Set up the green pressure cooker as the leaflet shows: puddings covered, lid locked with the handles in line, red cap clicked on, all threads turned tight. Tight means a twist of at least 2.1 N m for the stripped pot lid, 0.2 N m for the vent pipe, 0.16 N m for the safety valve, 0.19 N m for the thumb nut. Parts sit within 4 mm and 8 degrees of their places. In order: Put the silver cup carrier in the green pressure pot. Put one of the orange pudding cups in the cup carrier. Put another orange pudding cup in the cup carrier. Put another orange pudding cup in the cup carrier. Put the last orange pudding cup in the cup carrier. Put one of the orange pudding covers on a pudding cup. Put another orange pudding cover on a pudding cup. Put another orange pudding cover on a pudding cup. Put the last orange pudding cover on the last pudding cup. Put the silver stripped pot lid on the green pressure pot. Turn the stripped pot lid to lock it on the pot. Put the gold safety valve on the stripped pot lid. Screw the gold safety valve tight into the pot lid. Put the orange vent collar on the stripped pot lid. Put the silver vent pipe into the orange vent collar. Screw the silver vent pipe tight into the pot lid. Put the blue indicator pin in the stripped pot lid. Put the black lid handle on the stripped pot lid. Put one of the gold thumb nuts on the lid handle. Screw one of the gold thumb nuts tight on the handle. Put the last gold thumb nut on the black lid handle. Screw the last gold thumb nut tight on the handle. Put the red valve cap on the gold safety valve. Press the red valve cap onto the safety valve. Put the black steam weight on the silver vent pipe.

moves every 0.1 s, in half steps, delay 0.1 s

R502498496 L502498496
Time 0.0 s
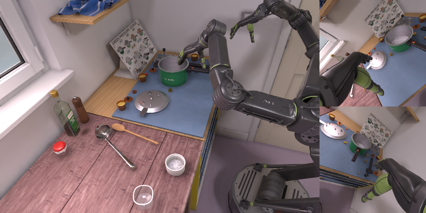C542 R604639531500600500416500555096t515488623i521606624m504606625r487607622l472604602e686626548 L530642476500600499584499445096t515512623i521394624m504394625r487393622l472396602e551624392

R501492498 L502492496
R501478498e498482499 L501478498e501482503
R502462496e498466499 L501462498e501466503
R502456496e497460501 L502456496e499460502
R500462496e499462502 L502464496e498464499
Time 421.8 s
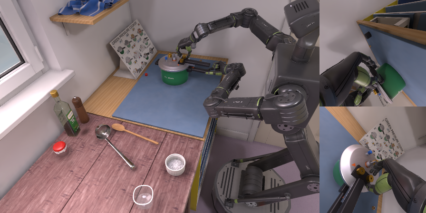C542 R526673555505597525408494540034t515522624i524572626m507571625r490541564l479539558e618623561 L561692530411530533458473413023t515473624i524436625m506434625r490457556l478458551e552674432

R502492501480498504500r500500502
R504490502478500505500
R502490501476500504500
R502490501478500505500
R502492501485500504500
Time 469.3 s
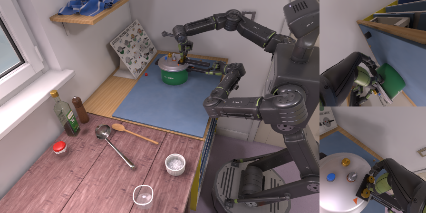C542 R525673556500600500532500595027t515525624i523568625m506566624r490543556l478542551e593616542 L561692531411530533458473413023t515473624i524436625m506433625r490457556l478458551e552674433

R504496493498386499500r500498506l500499504e584502561 Lt499490498i499503499
R502496492500386500500r500499504l501498506e584510555 Lt499489497i499504499m500510496
R502498492499390502500m500501500r500499507e581520549 Lt499488497
R503498495500394500500r500499505l500499502e571530542
R502496496500404500500r500499503l500500502
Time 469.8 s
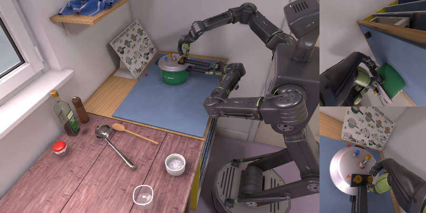C542 R525672555500600500433500574029t515524624i523569625m506569625r490541562l478540557e616616558 L561692531411530533459473413023t515473624i523436625m506433625r490457556l478458551e552675432

R502498496497414501500r500500502
R502498496497418501500r500500501
R504498497500420500500
R504496497500420500500l501499501
R502498496499418502500e473554500
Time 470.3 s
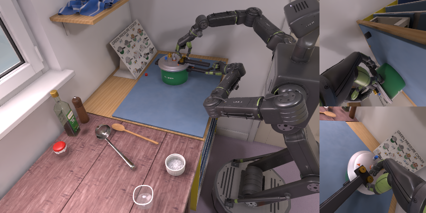C542 R526672555500600501400500500030t515524624i523569625m506569625r490540566l478540559e625624563 L561692531411530533459473413023t515473624i523436625m506433625r490457556l478458551e552674432

R502506496502414501500e454572493
R504518497502408501500e434576481
R504514496499428502500e442548478
R503506495500466500500i500501500e469522487
R504498493i501503501
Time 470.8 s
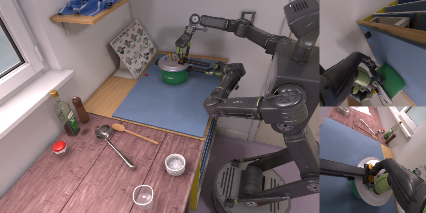C542 R526675556499600499428499431028t515524624i523566625m506569625r490540566l479539560e614639561 L561692531411530533458473413023t514473624i523437625m506433625r490457556l478458551e552675432

Ri502504501
Rt500501500i502502501m500499500
Rt500512500i501496500m500489500
hold
Rt500505500i500495500m500495500
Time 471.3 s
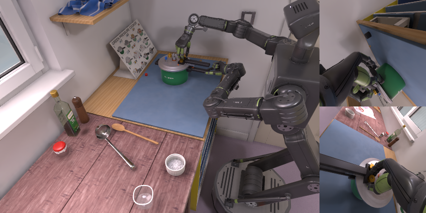C542 R526675555499600500430499428027t515525624i524566625m506568625r490540566l479539560e613640560 L561692531411530533459473413023t515473624i523437625m506433625r490457556l478458551e552675432

Rt501499499i500495500m500500499
Ri500495500
Rt501512497i499498499m500495498l500500499
Rt502526492i498493497m500489496r500500497l500500498
Rt504537486i497487495m499484494l501500497
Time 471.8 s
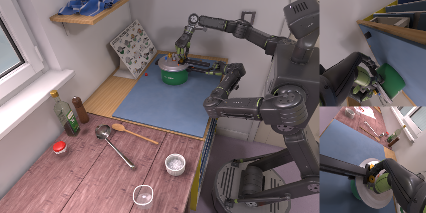C542 R526675555500600500430500428019t515528624i524561626m506562625r490540566l479539560e613640560 L561692531411530533459473413023t515473624i523437625m506433625r490457556l478458551e552675433

R502498496500518500500t505536485i497485494m499483493r500500497
R502498496500544500500m499482492r500500497l501501497
R502498496500560500500t504534485r500500497
R502498496500564500500t504529488i498488495m500485493r500500497l500500498
R500498496500564500500t504525491i498490496m500487494r500500497l500500498
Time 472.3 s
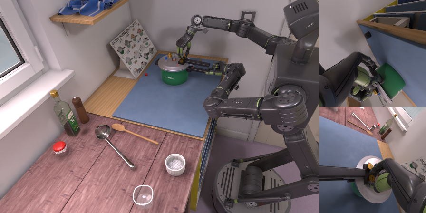C542 R526675555500600500413500450015t513531624i524561625m506562626r490540561l479540555e619640563 L561692531411530533459473413023t515473624i523437625m506433625r490457556l478458551e552675433

R500498496500564500500t505526490m499486493l500500498
R500498496500566500500r500501497l500501498
R499498497500566500500l500501498e508486502
R501498498500548500500t508527490i498489496m499485493
R500498500500522500500t509528489r499501499l500501499
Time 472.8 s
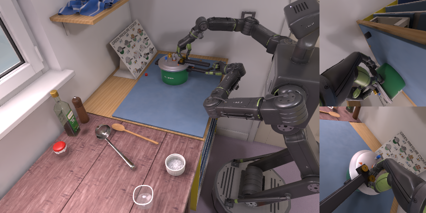C542 R526675555500600500400500508015t511531624i524561625m506562625r490541558l479540552e625637564 L561692530411530533459473413023t515473624i523436625m506433625r490457556l478458551e552675432

Rm500484493
Ri498489496r500501499l500501499
Rt510527490m500485493
Rt504513496i499495498m499493497
R502498496500498500500t499500500i499500500m499500500l500499501
R502498496500496500500t499498500i500503500m499502500r499500501
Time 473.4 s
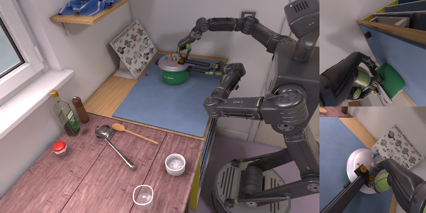C542 R526675555500600500402500518015t511531624i524561625m507562625r490542556l478542551e624636564 L561692530411530533459473413023t515473624i523437625m506433625r490457556l478458551e552674432

R501498498500496500500t500496500i500504500m499504500
R501498498500494500500t502493500i500508500m500507500r500499502l500500502
R502498496499492502500t503494500i500506501m500507500r500499504l501498503
R503498495499472502500t504497500m501506500l501499505
R504498496500444500500t503500500m501502500
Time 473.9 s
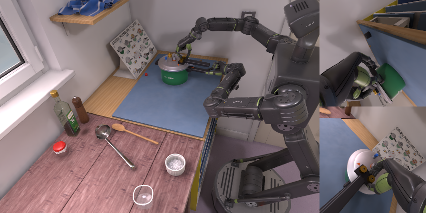C542 R525675555500600500401500512030t512524624i524568625m506569625r490541559l478540553e625637564 L561692531411530533459473413023t515473624i523437625m506433625r490457556l478458551e552674432

R504498497501426498500i500501500m500499500r500501504l500500503
R504500497500420500500t501501500m500498500
R503500495500420500500l500500502
R503498495500420500500r500500502
R503498495500440500500e452498479
